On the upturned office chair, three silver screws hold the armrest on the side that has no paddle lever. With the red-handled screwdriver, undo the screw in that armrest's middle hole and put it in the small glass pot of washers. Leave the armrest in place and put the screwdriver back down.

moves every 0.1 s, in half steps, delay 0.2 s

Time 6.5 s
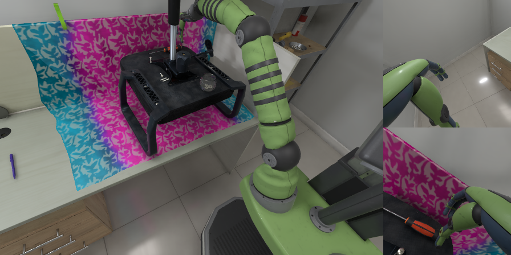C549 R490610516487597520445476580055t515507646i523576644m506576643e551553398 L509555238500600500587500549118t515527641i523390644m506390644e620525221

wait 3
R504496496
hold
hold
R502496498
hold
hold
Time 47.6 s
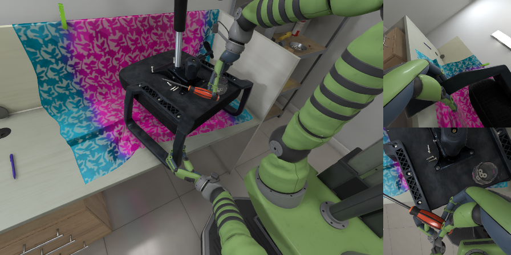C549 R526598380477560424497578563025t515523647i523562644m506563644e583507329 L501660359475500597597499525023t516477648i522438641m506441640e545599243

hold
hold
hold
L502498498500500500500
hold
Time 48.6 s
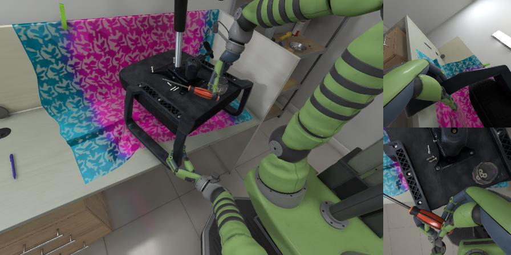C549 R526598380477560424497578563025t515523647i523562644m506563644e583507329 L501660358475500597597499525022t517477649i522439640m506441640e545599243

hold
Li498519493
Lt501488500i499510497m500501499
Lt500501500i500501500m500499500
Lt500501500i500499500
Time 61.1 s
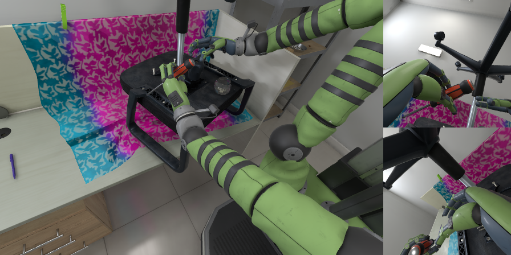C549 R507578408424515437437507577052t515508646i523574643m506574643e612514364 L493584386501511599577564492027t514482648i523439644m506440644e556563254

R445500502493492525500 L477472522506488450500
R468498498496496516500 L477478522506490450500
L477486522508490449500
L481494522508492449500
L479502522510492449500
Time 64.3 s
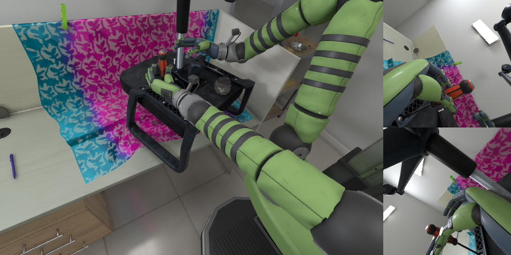C549 R497578409427500432432500573052t515508646i523574643m506574643e597516375 L481589397492501600599494508027t515482648i523439644m506440644e560564266

hold
hold
hold
hold
L502500496
hold
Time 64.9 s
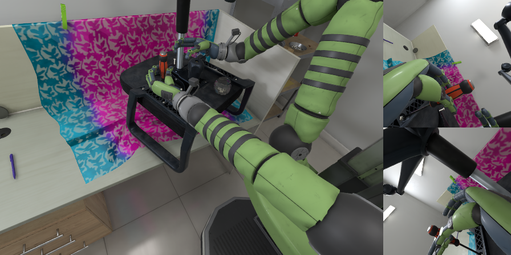C549 R497578409427500432432500573052t515508646i523574643m506574643e597516375 L482590397492501600600495508027t515481648i523439644m506440644e559565265

hold
L502498498
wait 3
L502500498
L502502498
L502504498
L502504498
hold
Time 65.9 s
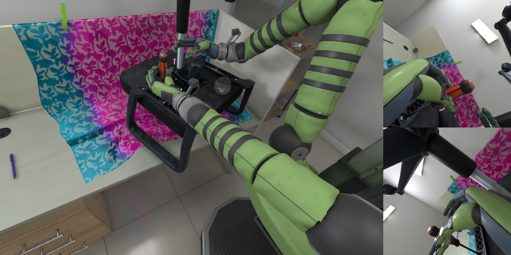C549 R497578409427500432432500573052t515508646i523574643m506574643e597516375 L482591397492501600600495508027t515481648i523439644m506440644e559565265

L502502498
Lt503473498i497521491m500510496
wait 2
R486502486502496498500
R471504474502492498500
R454506464504488496500
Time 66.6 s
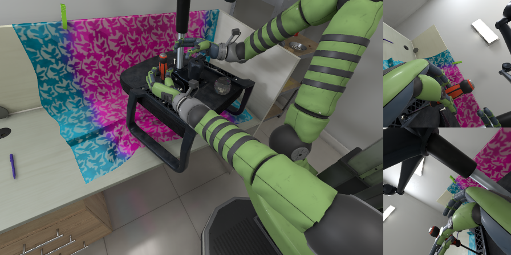C549 R497578409427500432432500573052t515508646i523574643m506574643e597515375 L482591397492501600600495508028t515482647i523439644m506440645e559566265

R448508460504486496500
R447508457504486496500
R447508454502486496500
R450506450502488498500
R452504446502488498500t500503500i500498500m500498500
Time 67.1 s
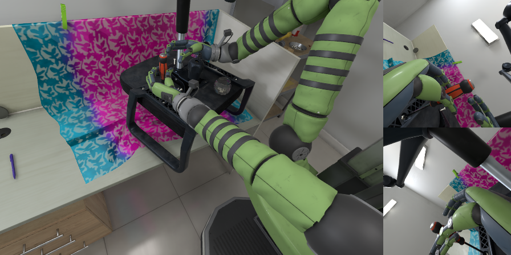C549 R489580403432503427427500568052t515508646i523574643m506574643e591515376 L482591397492501600600495508028t515482647i523439644m506440645e559566265

R456502445502490500500t500505500i500496500m500495500
R461500441500492500500t500505500
R467500440500494500500t499505500i500496500m500495500
R473500438500494500500t499500500i500496500m500496500 Lt503474499
R480500443t500501500i500501500m500501500
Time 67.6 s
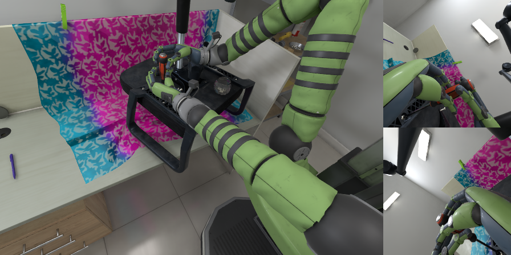C549 R480581393438504422422500562043t515513646i523570643m506570643e585515376 L482591397492501600600495508027t515482647i523438644m506440645e559566265

R486500450t500508501i500497500m500499500
R492498467t501516501i499493498m500496499
Rt500499499i500499500m500498500
R501498492t500493499i501501501
Rt500500499i501501502m500499501
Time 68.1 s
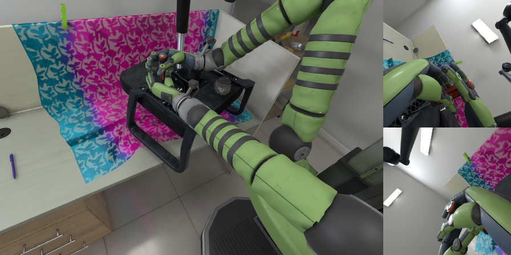C549 R476581383440504420420500560028t515523647i523565643m506566643e587515376 L482592397492501600600495508028t515482647i523438644m507440645e559566265

Ri500496501m500496501
Ri500495500m500495500
Rt500505500i500494500m500495500
Rt499505500i500499500m500495500
Rt499505500m500495500
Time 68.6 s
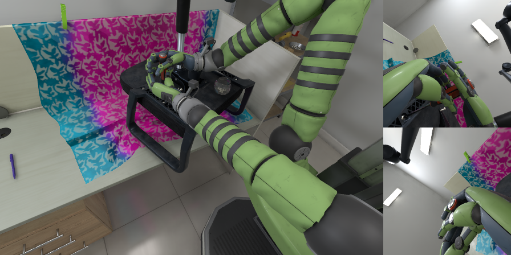C549 R476582382440504420420500560023t515525647i523562644m506562644e587515376 L482592397492501600600495508028t515482647i523438644m507440645e559566265

Rt500504500m500495500
Rt500498500m500495500
Rm500495500
Rm500495500
Rm500495500
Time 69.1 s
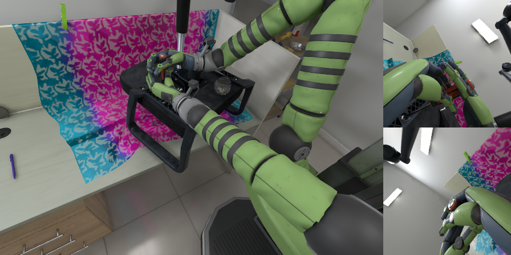C549 R476582382440504420420500560014t515529647i523561644m506553644e587515376 L482592397492501600600495508028t515482647i523438644m507440645e559566265

Rm500495500
Rt501505500i500495499m500498499
Rt501520499i498487496m500496497
Rt502533496i497481492m500492495
Rt502533494i497482492m500492495
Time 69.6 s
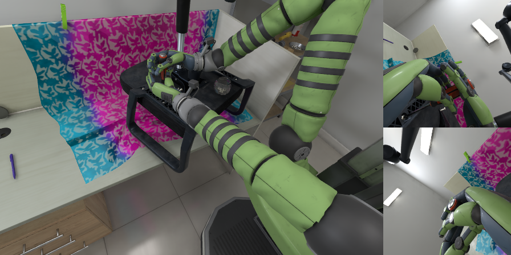C549 R476582382440504420420500560011t515528647i523560644m506547644e587515376 L482592397492501600600495508028t515482647i523438644m507440645e559566265

Rt502530492i498484493m500489494
Rm499489495
Rt501528492i498484494m499488495
Rt501529492 Lt502474499i497521492
hold
Rt501530492
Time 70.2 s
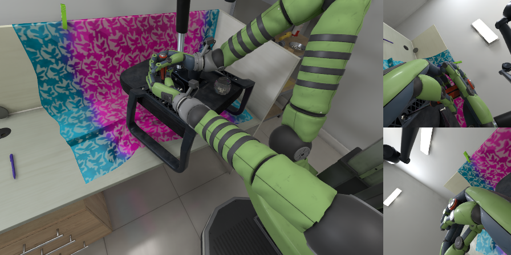C549 R476582382440504420420500560000t516542646i523551641m505542642e587515376 L482592397492501600600495508028t515482647i523438644m507440645e559566265

hold
Lt501480500i497516494m499508497
Lt500493500i499506498m500503499
R502500500 Lt500501500i500499500m500499500
Lt500501500i500499500
Rt500529492i497485494m499491494 Lt500501500i500499499m500498499
Lt500502500i500499499m500498499
L502496500500498502500t500506499i500494499m500493499
Ri497486495m500493496 L503496512500496504500t500509499i499491500m500489499
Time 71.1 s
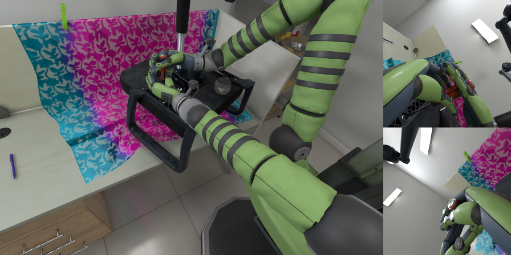C549 R476582382440504420420500560000t516542646i523551641m505541641e587515376 L482592397492501600600495508034t515485647i524435644m507437645e558566265

L503494527501492508500t500508499i499493500m500493499
L505496541501490508500t500502500i499498500
L507496547501488508500t500498500i500501500m500501500
L508496549501488506500t500496500i500502500
L509496547502488504500t500499500i500503500m500503500
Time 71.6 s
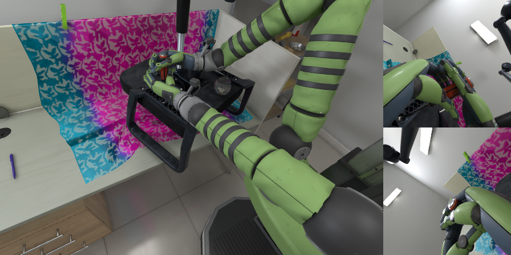C549 R476582382440505420420500560000t516542646i523552642m505540641e587515376 L481591401489501599599498511051t515493646i523427644m507427644e561567272

L509498545502488502500t499496500i500506500m500505500
L508496537500490500500t499496500m500505500
L505498525t500496500i500506500m500505500
Rt499529492 L505498513500496500500t500495500i500506500m500505500
Lt500495500i500506500m500505500
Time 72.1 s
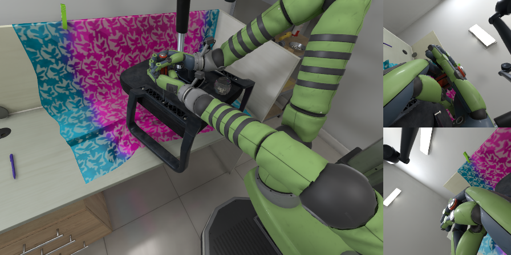C549 R476582382440505420420500560000t516542646i523552642m505540641e587515376 L482591409482500598598500518039t515487646i523434644m507433644e566569282

Lt500495500i500506500m500505500
Lt500495500i500506500m500505500
Lt500495500i500506500m500505500
Lt500495500i500506500m500505500
Lt500495500i500500499m500505500
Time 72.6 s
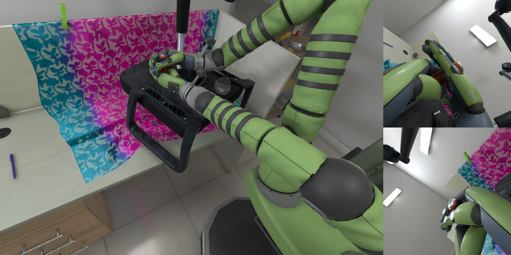C549 R476582382440505420420500560000t515543646i523552642m505540641e587515376 L482591410481500598598500519022t515479647i523443644m506441644e566569283

Lt499500500m500505500
Lt500501500m500505500
Lm500505500
Li500499501m500506500
Lt500499500m500500499
